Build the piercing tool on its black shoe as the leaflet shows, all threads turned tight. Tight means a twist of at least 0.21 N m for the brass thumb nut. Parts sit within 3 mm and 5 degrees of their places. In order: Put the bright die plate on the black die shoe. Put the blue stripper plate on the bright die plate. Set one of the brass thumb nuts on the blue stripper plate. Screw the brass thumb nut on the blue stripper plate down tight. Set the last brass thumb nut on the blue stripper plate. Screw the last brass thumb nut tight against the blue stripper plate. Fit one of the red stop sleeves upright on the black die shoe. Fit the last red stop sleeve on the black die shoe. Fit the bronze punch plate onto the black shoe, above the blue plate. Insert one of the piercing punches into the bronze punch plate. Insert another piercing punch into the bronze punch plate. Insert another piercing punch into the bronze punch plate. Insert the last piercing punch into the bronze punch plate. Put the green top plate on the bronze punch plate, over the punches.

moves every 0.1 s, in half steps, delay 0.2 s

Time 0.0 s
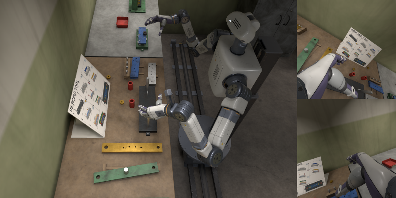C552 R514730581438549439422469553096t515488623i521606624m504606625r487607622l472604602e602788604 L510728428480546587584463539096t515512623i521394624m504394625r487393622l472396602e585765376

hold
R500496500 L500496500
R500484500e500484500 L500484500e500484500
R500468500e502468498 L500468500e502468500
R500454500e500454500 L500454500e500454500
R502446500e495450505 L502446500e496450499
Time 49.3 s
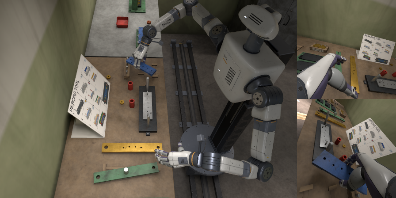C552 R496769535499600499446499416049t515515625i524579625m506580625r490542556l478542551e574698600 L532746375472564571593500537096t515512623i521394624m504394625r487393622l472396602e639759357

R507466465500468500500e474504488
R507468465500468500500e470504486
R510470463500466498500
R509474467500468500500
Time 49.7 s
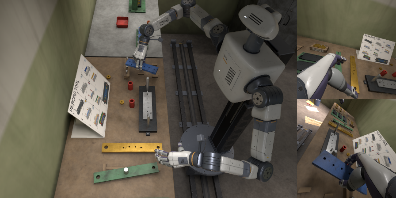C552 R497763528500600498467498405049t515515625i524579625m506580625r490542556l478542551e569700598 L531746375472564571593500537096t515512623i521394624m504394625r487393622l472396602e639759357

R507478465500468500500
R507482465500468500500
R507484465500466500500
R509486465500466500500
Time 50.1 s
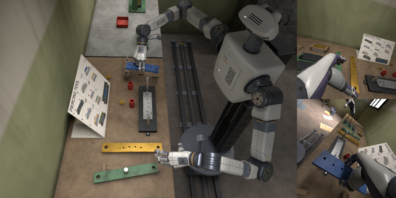C552 R499759521500600498491498400049t515515625i524579625m506580625r490542556l478542551e563702594 L532746375472564571593500537096t515512623i521394624m504394625r487393622l472396602e639759357

R509488465500466500500
R509490465500468498500
R507490465500468498500
R507492465500468500500
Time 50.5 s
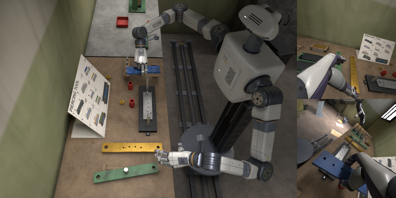C552 R500758513501600499515499401049t515515625i524579625m506580625r490542556l478542551e555705589 L532746375472564571593500537096t515512623i521394624m504394625r487393622l472396602e639759357

R507492465500468500500
R509492465500468500500
R509490465500466500500
R509492465500466500500
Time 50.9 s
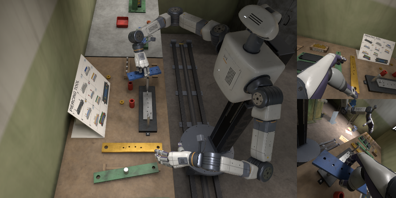C552 R501758506502600499538499408049t515515625i524579625m506580625r490542556l478542551e548708582 L531746375472564571593500537096t515512623i521394624m504394625r487393622l472396602e639759357

R507492465500466500500e465502460
R507492465500468500500e467500461
R507490465500468500500e470502459
R509490465500468500500e470504457
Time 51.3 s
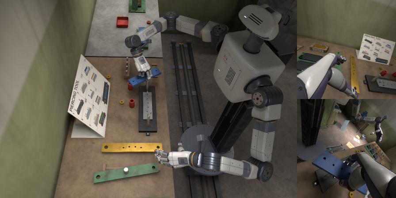C552 R503758499502600499559498420049t515515625i524579625m506580625r490542556l478542551e541710574 L532746375472564571593500537096t515512623i521394624m504394625r487393622l472396602e639759357

R509492465500466500500e470502455
R509492467502468500500e472500456
R509492465502468500500e471498451
R507492465500468500500e475502452
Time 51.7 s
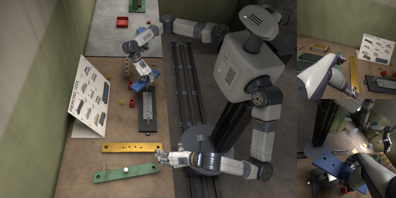C552 R504758492502600500577498436049t515515625i524579625m506580625r490542556l478542551e534711566 L532746375472564571593500537096t515512623i521394624m504394625r487393622l472396602e639759357

R507492465500466500500e476500450
R509492467500466500500e478500450
R509492465500468500500e480498451
R509496465500468500500e483502452
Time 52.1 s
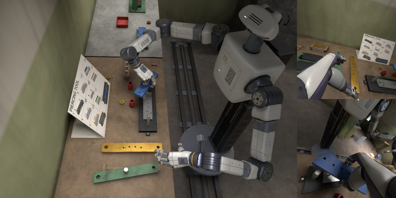C552 R505758485502600501590499456049t515515625i524579625m506580625r490542556l478542551e529711555 L532746374472564571593500537096t515512623i521394624m504394625r487393622l472396602e639759357

R507502467500468500500e484500450
R508514469500470500500e486506450
R506524471502472500500e491508455
R507538475502476500500e492512458
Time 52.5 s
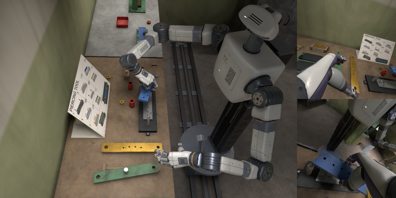C552 R507759478502600501598498478049t515515625i524579625m506580625r490542556l478542551e525712545 L532746374472564571593500537096t515512623i521394624m504394625r487393622l472396602e639759357

R506546479500480502500e497516467
R505548485500484500500e500520471
R504546489500488500500e501520476
R504534493500492500500e502518482
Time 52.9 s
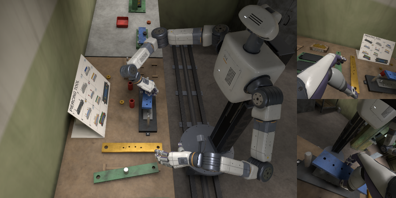C552 R508768472501600502600499496049t515515625i524579625m506580625r490542556l478542551e524715536 L532746374472564572593500537096t515512623i521394624m504394625r487393622l472396602e639759357

R503520495e502510490
R503508496500498502500e501502496
R502500500e500498502
R502494500e498498500
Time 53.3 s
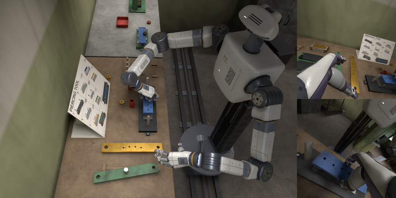C552 R508777470502600502600498503049t515515625i524579625m506580625r490542556l478542551e524719532 L531746374472564571593500537096t515512623i521394624m504394625r487393622l472396602e639759357

Re498498500
hold
hold
hold
